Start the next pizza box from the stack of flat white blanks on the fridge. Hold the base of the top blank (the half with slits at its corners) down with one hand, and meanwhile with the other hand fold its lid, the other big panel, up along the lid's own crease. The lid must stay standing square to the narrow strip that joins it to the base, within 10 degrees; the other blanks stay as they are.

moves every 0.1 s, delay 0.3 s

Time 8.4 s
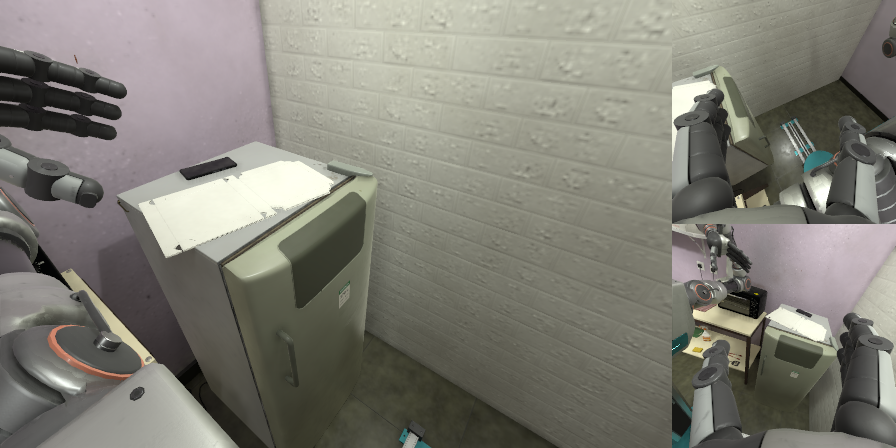C536 R580515308412515545539469587126t500425645i523574647m500574647r477574647e635579236 L451522308577551539540509409126t500576645i523426647m500426647r477426647e381559329 E537536

hold
B501500502
B504500507
B509500515
B514500523
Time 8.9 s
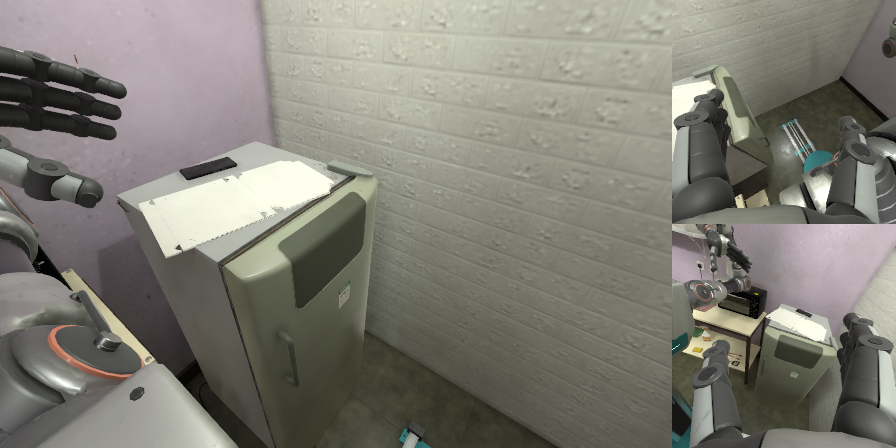C536 R580515308412515545539469587126t500425645i523574647m500574647r477574647e635579236 L451522308577551539540509409126t500576645i523426647m500426647r477426647e381559330 E537536

B518500529
B522499536
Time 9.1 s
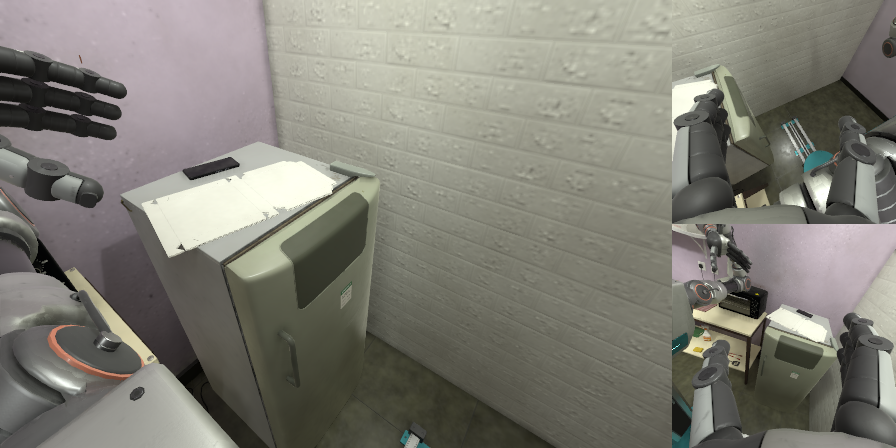C536 R580515308412515545539469587126t500425645i523574647m500574647r477574647e635579235 L451522309577551539540509409126t500576645i523426647m500426647r477426647e382559330 E537536

B526498543
B530498549
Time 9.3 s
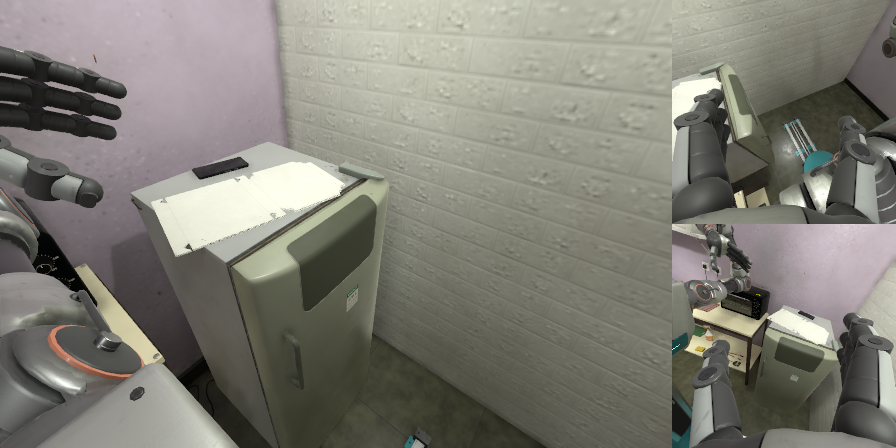C536 R580515308412515545539469587126t500425645i523574647m500574647r477574647e635579236 L451522308577551539540509409126t500576645i523426647m500426647r477426647e381559330 E537536

B533496554
B535494560
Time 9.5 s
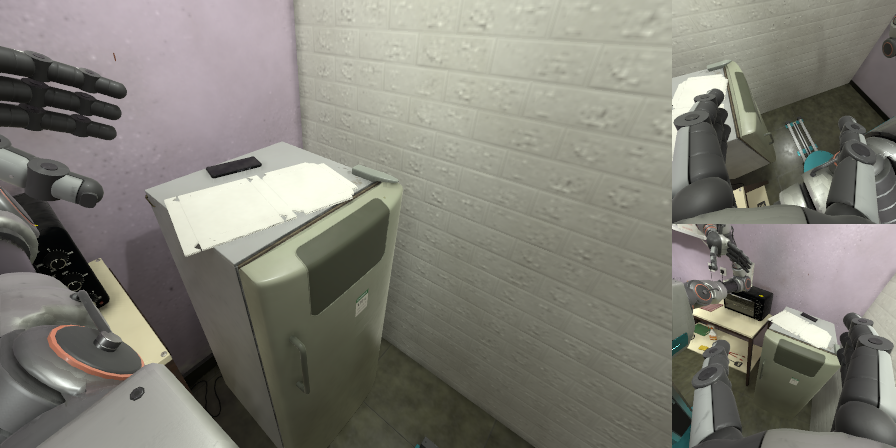C536 R580515308412515545539469587126t500425645i523574647m500574647r477574647e635579236 L451522308577551539540509409126t500576645i523426647m500426647r477426647e381559330 E537536

B537493565
B538490569
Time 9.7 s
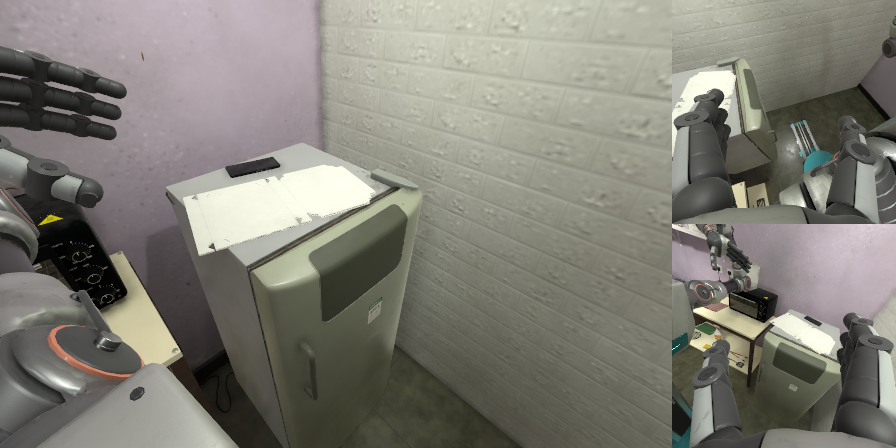C536 R580515308412515545539469587126t500425645i523574647m500574647r477574647e635579236 L451522308577551539540509409126t500576645i523426647m500426647r477426647e381559330 E537536

B539487572
B539486576
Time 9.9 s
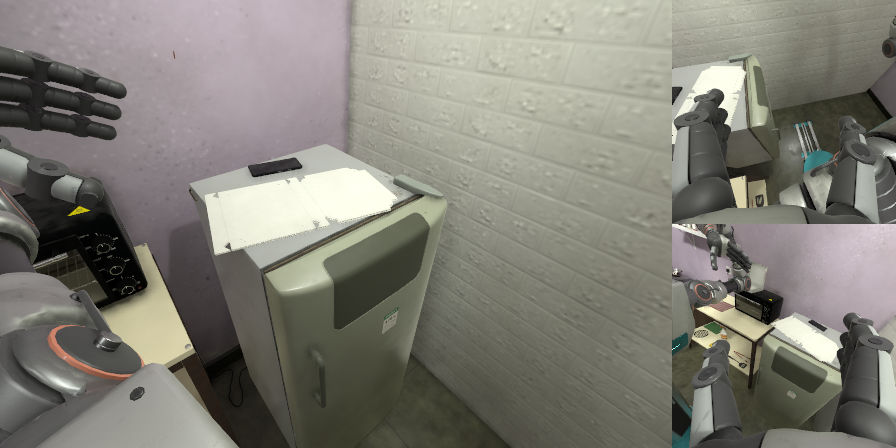C536 R580515308412515545539469587126t500425645i523574647m500574647r477574647e635579236 L451522308577551539540509409126t500576645i523426647m500426647r477426647e381559330 E537536

B538484578
B537481580
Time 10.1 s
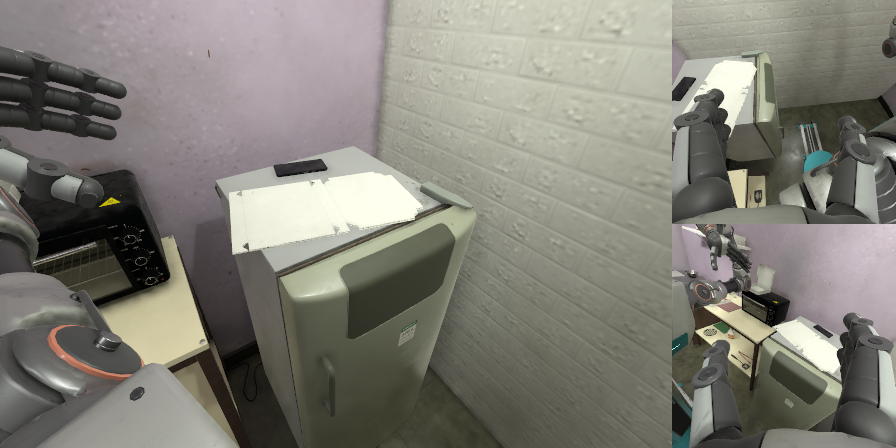C536 R580515308412515545539469587126t500425645i523574647m500574647r477574647e635579236 L451522308577551539540509409126t500576645i523426647m500426647r477426647e381559329 E537536

B535479581
B532478582
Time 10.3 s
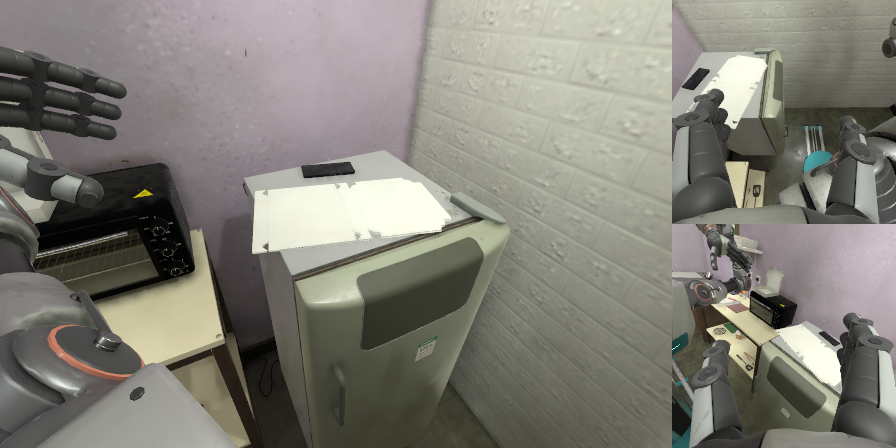C536 R580515308412515545539469587126t500425645i523574647m500574647r477574647e635579236 L451522308577551539540509409126t500576645i523426647m500426647r477426647e381559329 E537536

B528477581
B525477580
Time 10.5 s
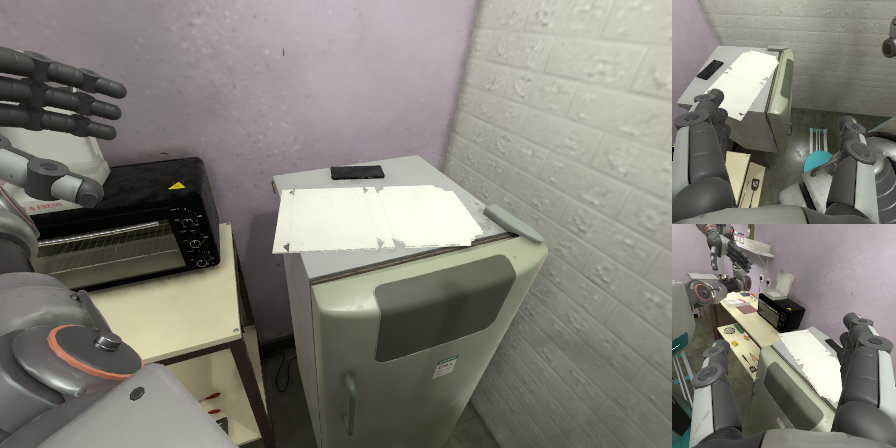C536 R580515308412515545539469587126t500425645i523574647m500574647r477574647e635579236 L451522308577551539540509409126t500576645i523426647m500426647r477426647e381559329 E537536

B522479579
B518479577
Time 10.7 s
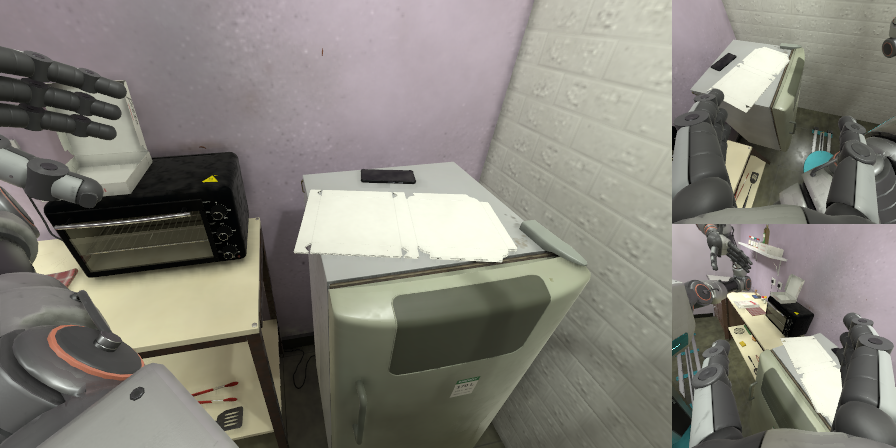C536 R580515308412515545539469587126t500425645i523574647m500574647r477574647e635579236 L451522308577551539540509409126t500576645i523426647m500426647r477426647e381559329 E537536

B515480574
B512482571
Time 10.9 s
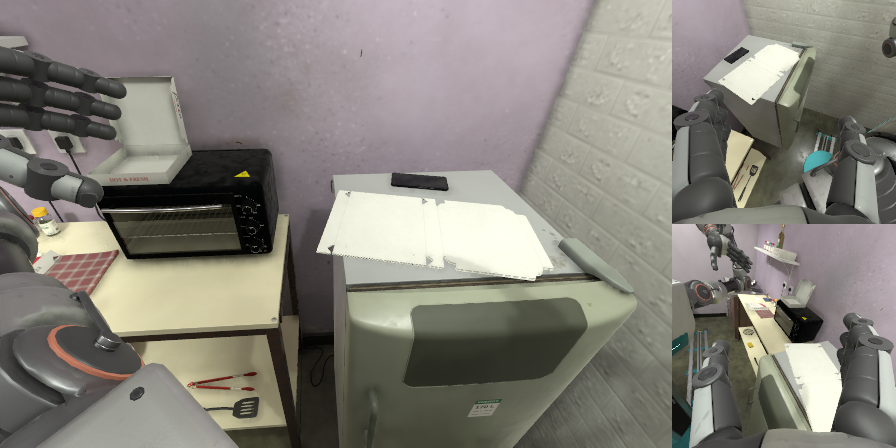C536 R580515308412515545539469587126t500425645i523574647m500574647r477574647e633579232 L451522308577551539540509409126t500576645i523426647m500426647r477426647e383559333 E537536

B509484567
B507487562
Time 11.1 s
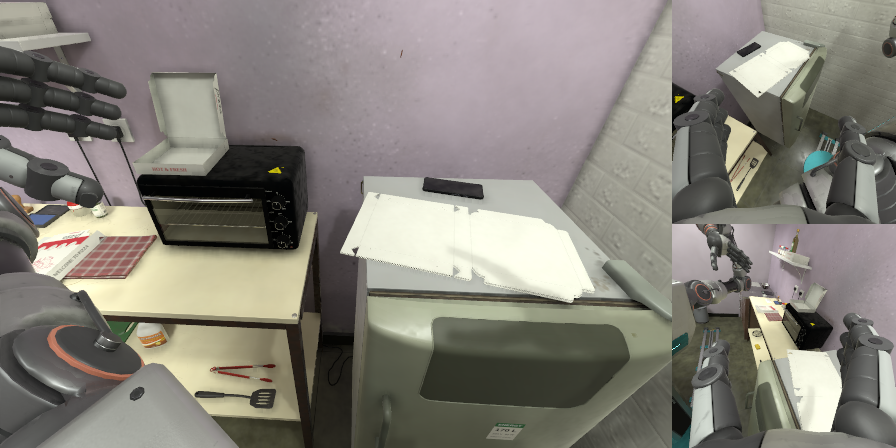C536 R580515308412515545539469587126t500425645i523574647m500574647r477574647e635579236 L451522308577551539540509409126t500576645i523426647m500426647r477426647e381559329 E537536

B505489556
B504490551
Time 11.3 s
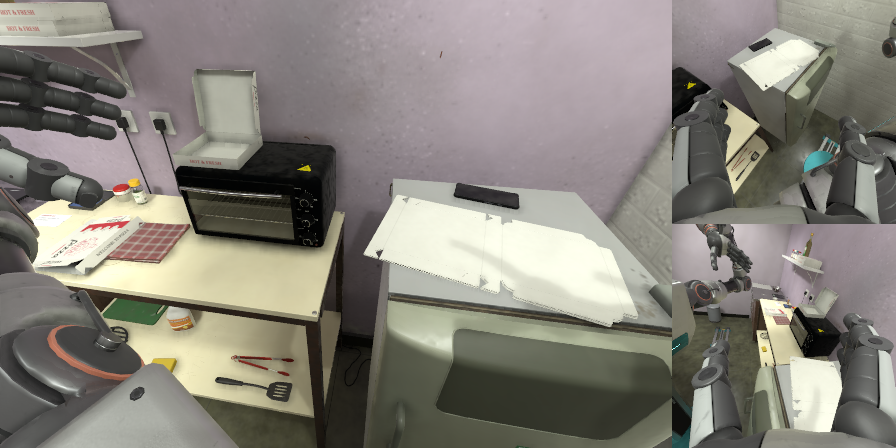C536 R580515308412515545539469587126t500425645i523574647m500574647r477574647e635579236 L451522308577551539540509409126t500576645i523426647m500426647r477426647e381559329 E537536

B503492545
B502494539
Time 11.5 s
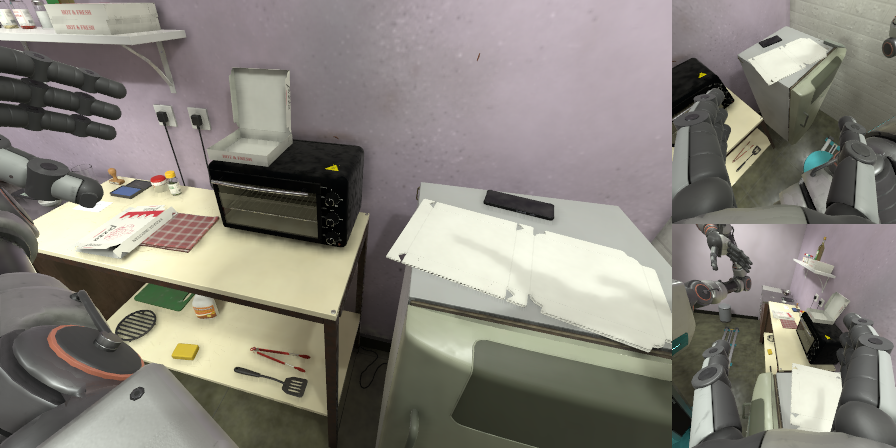C536 R580515308412515545539469587126t500425645i523574647m500574647r477574647e635579236 L451522308577551539540509409126t500576645i523426647m500426647r477426647e381559330 E537536

B501496532
B501497526
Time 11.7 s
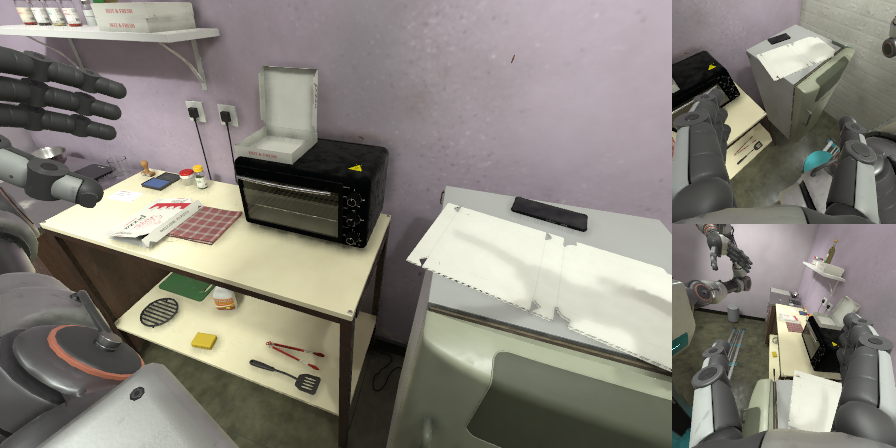C536 R580515308412515545539469587126t500425645i523574647m500574647r477574647e635579236 L451522308577551539540509409126t500576645i523426647m500426647r477426647e381559329 E537536

B501498518
B500498511
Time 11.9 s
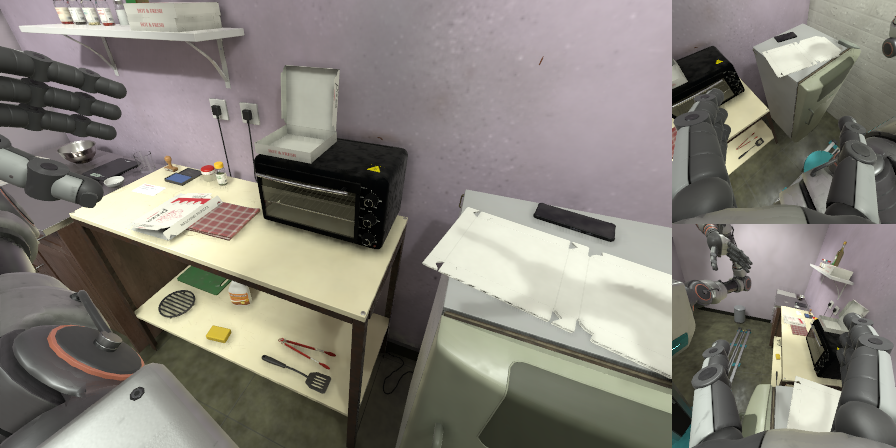C536 R580515308412515545539469587126t500425645i523574647m500574647r477574647e635579236 L451522308577551539540509409126t500576645i523426647m500426647r477426647e381559329 E537536

hold
hold
